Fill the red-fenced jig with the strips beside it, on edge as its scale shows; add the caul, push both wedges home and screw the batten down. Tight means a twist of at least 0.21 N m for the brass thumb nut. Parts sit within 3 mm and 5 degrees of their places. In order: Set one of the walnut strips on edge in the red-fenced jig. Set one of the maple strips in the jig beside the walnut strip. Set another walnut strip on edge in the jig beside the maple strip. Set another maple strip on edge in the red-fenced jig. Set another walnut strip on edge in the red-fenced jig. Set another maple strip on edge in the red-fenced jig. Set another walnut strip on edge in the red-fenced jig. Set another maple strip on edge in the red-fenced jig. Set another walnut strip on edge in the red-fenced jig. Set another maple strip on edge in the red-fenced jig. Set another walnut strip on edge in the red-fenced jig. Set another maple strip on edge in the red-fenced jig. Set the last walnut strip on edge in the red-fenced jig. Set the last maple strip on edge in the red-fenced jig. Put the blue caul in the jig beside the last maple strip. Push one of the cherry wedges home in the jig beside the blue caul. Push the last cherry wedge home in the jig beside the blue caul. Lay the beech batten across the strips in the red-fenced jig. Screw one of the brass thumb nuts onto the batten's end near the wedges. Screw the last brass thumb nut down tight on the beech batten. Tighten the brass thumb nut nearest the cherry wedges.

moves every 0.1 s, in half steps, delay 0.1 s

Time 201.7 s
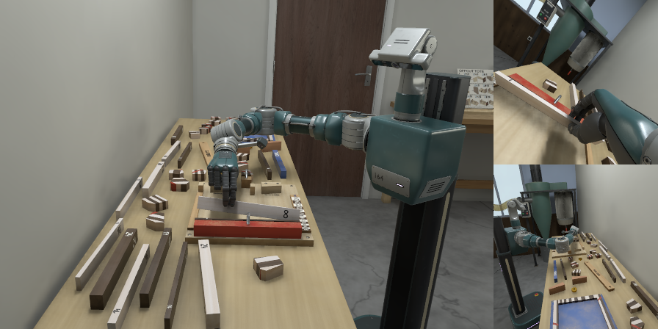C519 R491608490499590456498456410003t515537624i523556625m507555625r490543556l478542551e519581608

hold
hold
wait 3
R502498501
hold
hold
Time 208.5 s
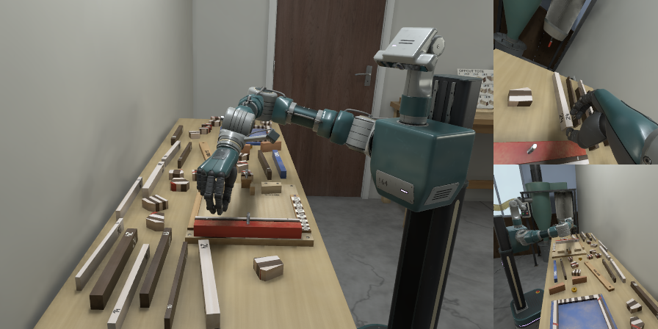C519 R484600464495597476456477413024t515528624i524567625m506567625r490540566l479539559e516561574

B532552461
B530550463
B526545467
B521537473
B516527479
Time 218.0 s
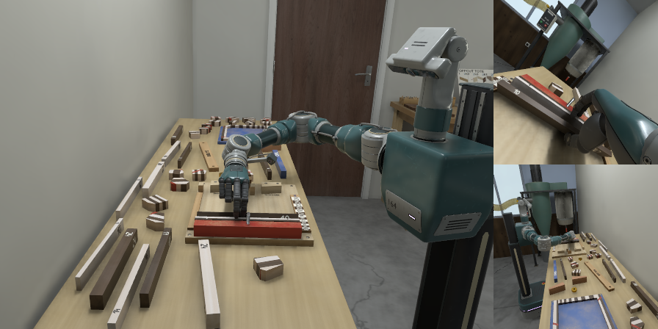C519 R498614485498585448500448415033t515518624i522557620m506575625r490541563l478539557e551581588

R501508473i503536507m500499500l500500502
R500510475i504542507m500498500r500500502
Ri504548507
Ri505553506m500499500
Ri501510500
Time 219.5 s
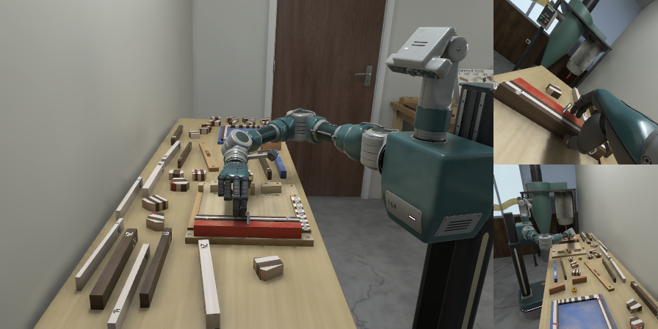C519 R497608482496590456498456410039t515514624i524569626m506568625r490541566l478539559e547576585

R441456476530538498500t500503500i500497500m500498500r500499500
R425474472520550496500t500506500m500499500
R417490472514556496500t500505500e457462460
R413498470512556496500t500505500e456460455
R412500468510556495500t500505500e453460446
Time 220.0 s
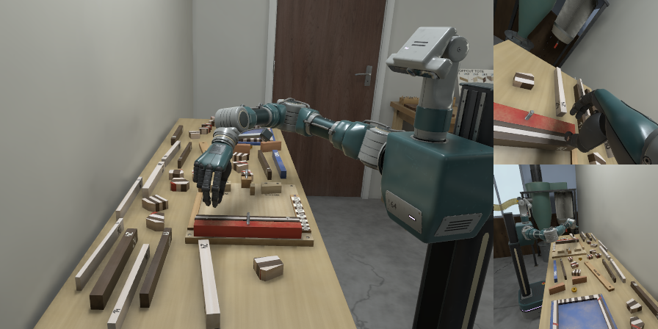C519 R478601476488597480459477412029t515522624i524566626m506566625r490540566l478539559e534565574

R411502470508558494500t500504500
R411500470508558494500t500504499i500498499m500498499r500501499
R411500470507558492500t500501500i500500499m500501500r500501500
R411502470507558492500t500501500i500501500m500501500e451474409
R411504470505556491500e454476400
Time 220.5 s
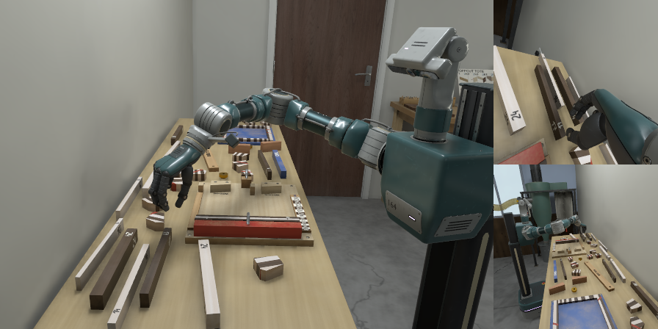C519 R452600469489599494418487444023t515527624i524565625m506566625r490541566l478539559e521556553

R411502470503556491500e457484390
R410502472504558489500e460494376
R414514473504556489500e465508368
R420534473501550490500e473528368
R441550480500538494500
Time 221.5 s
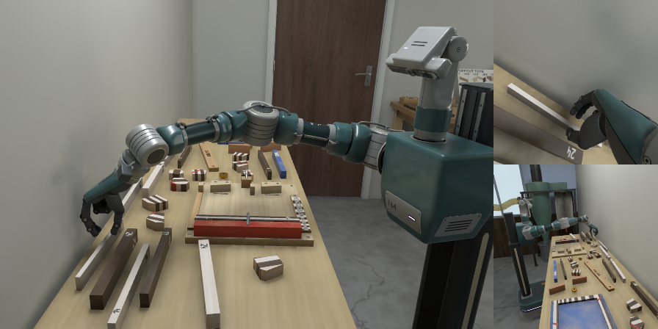C519 R422612460501600501400501506024t515527624i524567625m506567625r490541566l478539559e510562512

R503502499
hold
hold
R502510501497502501500t500504500i500495500m500495500
R502522501497502503500
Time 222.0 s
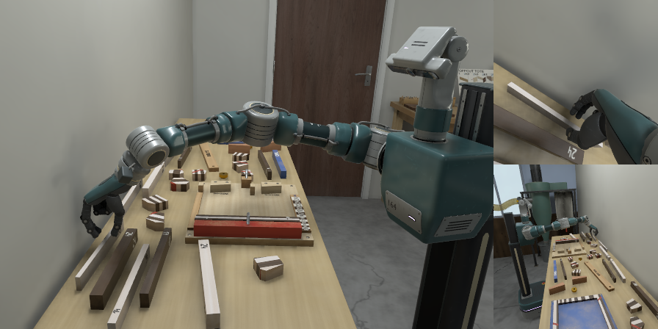C519 R422613460501600501400501506024t515527624i524567625m506567625r490541566l478539559e510562512

R502526501499500504500i500495500m500495500
R504524501t500503500i500495500m500495500
R504514501t500503500i500495500m500495500
R503504499i500494500m500495500
R503500497t500503500i500494500m500495500
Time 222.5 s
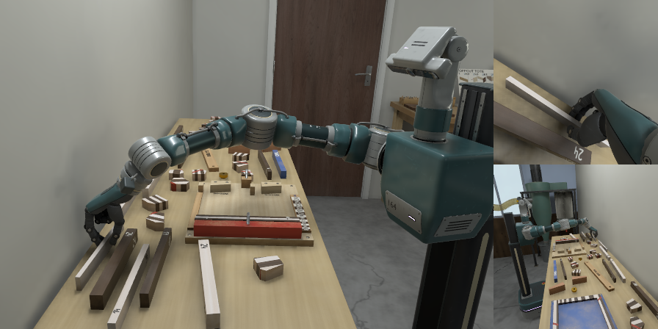C519 R421619460499600500400499507010t515533624i524558626m506558625r490541566l478539559e509565514

Rt500503500i500494500m500495500
Rt499500500i500498499m500499500
Rt500506498i499496498m500498498r500500499
R503494499t501512496i498495497m500496497r500500497l501501498
R503486499t502515495i498493497m499495497
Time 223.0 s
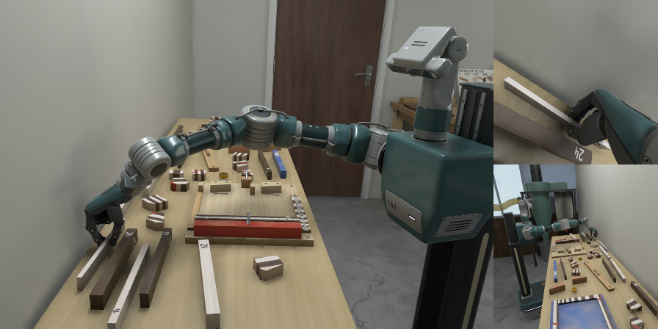C519 R421619460499600500400499506006t515533624i524555626m506555625r490541566l478539559e509565514

R503462499r500500497l501501497
R504438499m499494498r500500497e506472494
R509416503499496502500r500500497l500500498e509458505
R520408509501490504500r500500497l500500498
R544424519500476506500
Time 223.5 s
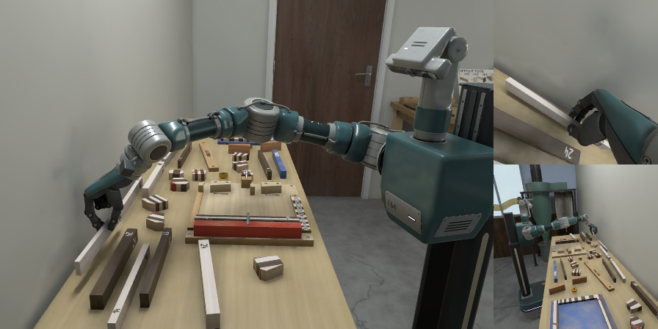C519 R422604461498600500400498504005t515534624i524555625m506555625r490541561l479540555e511556517

R568450529499460510500i499492497r500500497l500501498
R582472538498452512500e533488632
R590488541496448513500e542504632
R595498538494444513500m500494497r500501498l500501498e547522628
R594500540494444513500e552532619
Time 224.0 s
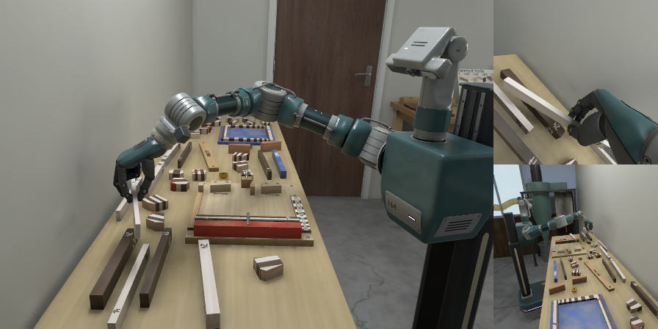C519 R442595470488599495407487465005t515534624i525554625m506555625r490541558l479541553e521554551

R592500540492444512500e558538608
R592502540490444511500r499501499e563544600
R591500542488444511500e565548588
R591500544489444509500
R589502543487446506500
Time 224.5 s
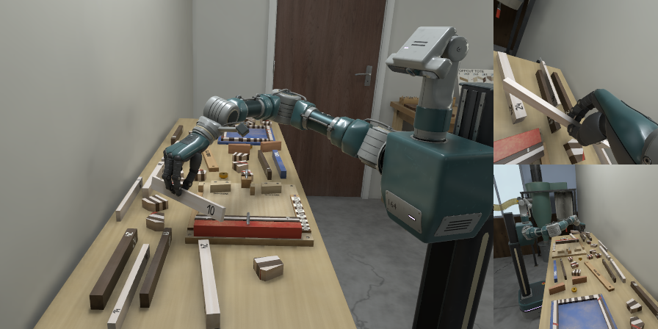C519 R466595481483596479439473426005t515534624i525554625m506555625r490542556l478542551e538565577

R590502541485446506500
R588502540486444504500
R585504542484444503500
R576524536485450501500
R564550530487458500500
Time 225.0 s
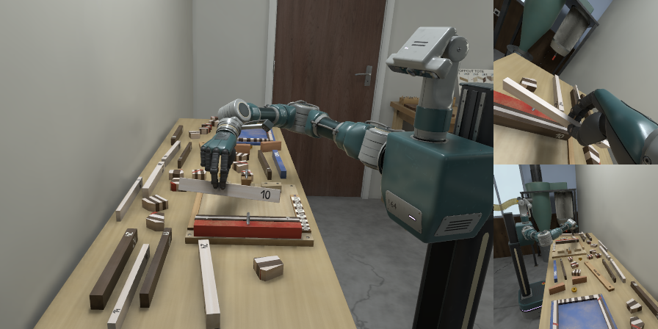C519 R490596492493591460483460410005t515534624i525554625m506555625r490542556l478542551e553575589

R541560516492472499500
R519556506
R506538500
R503518499
hold
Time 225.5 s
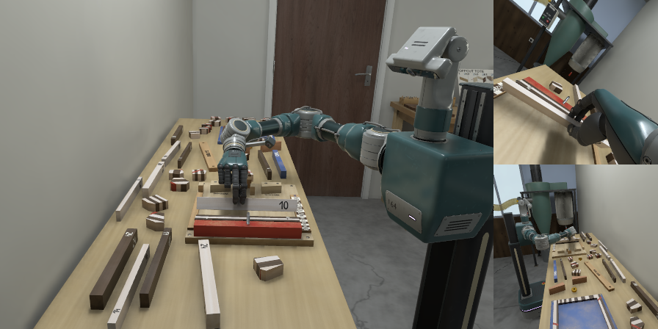C519 R497609495499589455498455411005t515534624i525554625m506555625r490542556l478542551e556578590

hold
hold
R504516489503500499500
R506532477503502499500
R505530479e489498496
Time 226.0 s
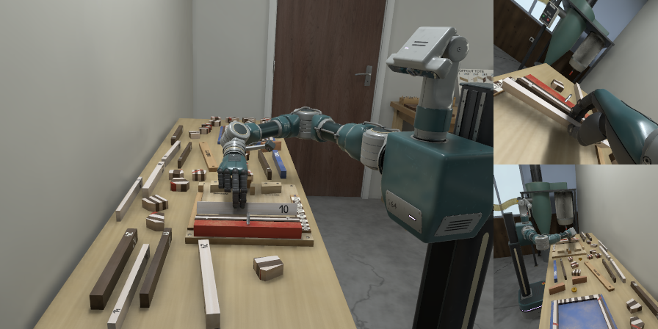C519 R497613493500590456497456410005t515534624i525554625m506555625r490542556l478542551e554578590

R503518486
R503508492
hold
hold
R502500501t501507498i499496499m500497499
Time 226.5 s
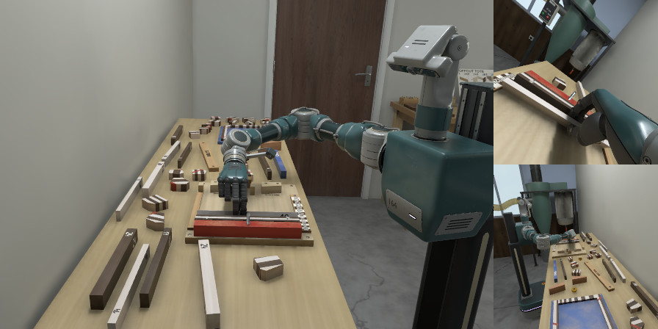C519 R497615491500590456497456410005t515534624i525554625m506555625r490542556l478542551e553578589

Rt501500500i500499500m500499500
Rt500499500i500501500m500501500
Rt500499500i500502500m500502500
R503496503496500501500t500499500i500503500m500503500
R503492503489500501500t500498500i500503500m500503500
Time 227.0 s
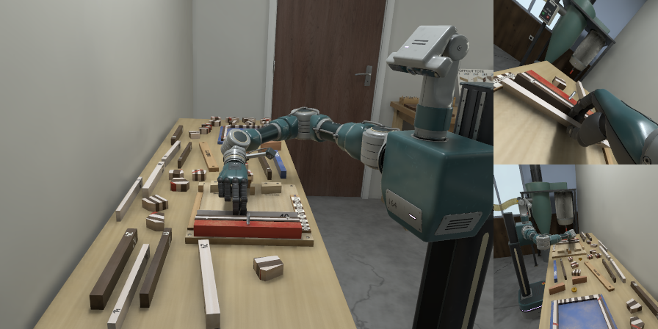C519 R497615492500589455497455411010t515532624i525557626m506557625r490542556l478542551e554578589

R503490497487500500500t500492500i500511500m500510500r500500503l501498502
R502492488487500500500t500487500i499516500m500515500r500499504l500499502
R500498475t500485500i499516500m500516500r500498508l501498505
R500504468r500499506l500499504
R502504469
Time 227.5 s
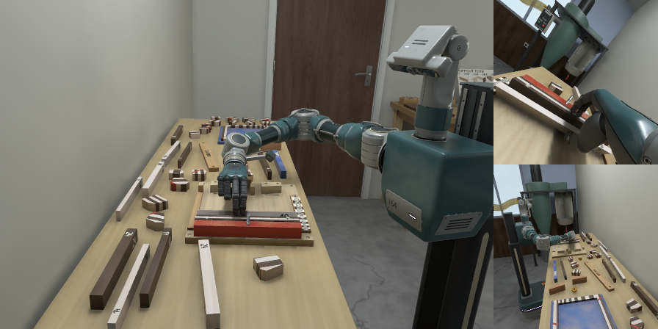C519 R497614488500585448497448415041t515518624i524574626m506574625r490540562l479540555e554579589

R505502474r500500502l500500502
R505498480r500500502
R503498486t500501500l500500502
hold
Rt500502500l501500501
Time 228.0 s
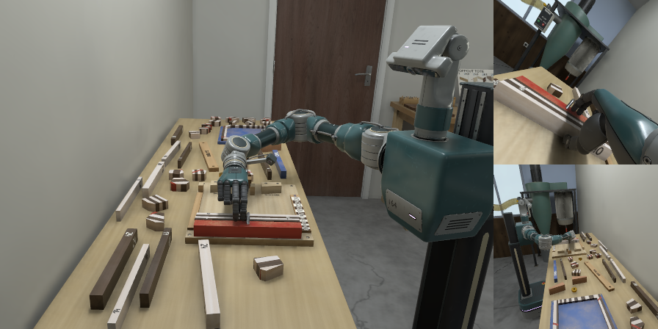C519 R497614483500586448497448415047t515514624i524576626m506576625r490540566l478539558e550579587

hold
hold
R501492504499500502500t500506500i500494500m500495500
R499482508t500511500
R497464508513502500500t500505500i500494500m500495500
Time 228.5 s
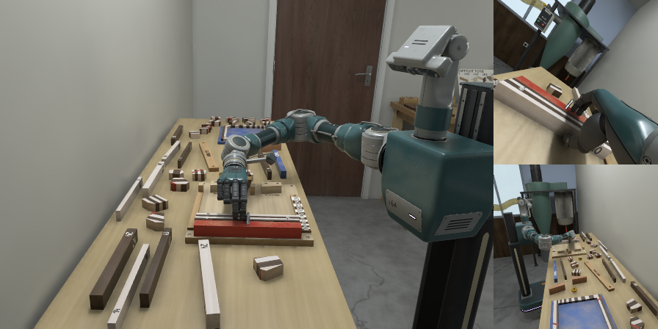C519 R497613484499585448497448415040t515518624i524573626m506574625r490540566l479540559e550579587

R491448508526506498500t500504500i500496500m500495500
R471442522532518498500t500502499i500497499m500497499
R449448546532530498500t500508499i499495499m500496499r500500498l500500499e497466495
R431466565527538496500t500502500i500499500m500499500r500499500l500500501
R424486574518542498500t500502500i500498500m500498500r500500499l500499500
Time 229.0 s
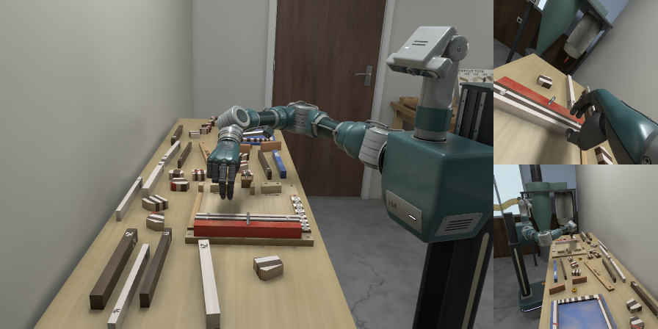C519 R488601492494595470482469407024t515527624i523566625m506567625r490540565l479540559e549573587

R439498562510536497500t500498501i500502501m500500501r500500501l500500501
R458498543507526498500i500501500
R480498521
hold
hold
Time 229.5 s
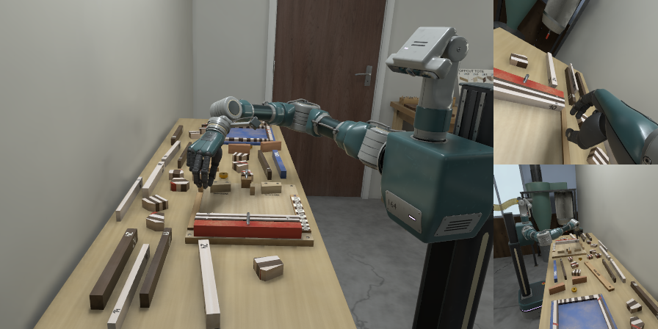C519 R476600505491597479459477412026t515526625i524567625m506567626r490540566l479539560e550571587

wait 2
B500497498
B500491493
B500482486
R501500503 B500472478
B499464472
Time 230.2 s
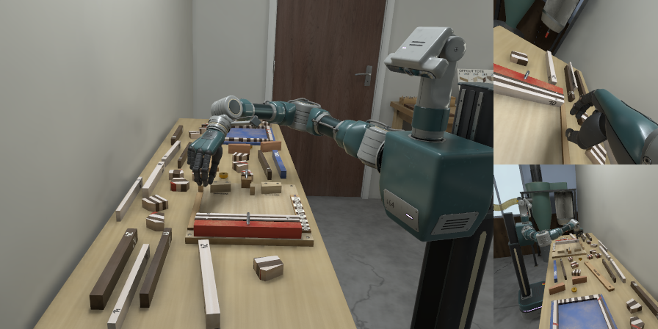C519 R475600511490597479458477412026t515526625i524567625m506567626r490540566l479539560e552572592

B499459467
B499456465
B499454464
B499455465
B499458467
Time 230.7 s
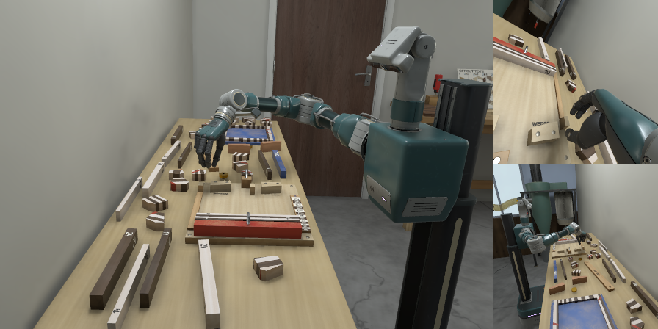C519 R476601556487597481446477419026t515526625i524567625m506567626r490540566l479539560e564572628

B499464471
B499471476
B499479482
B500488490
hold
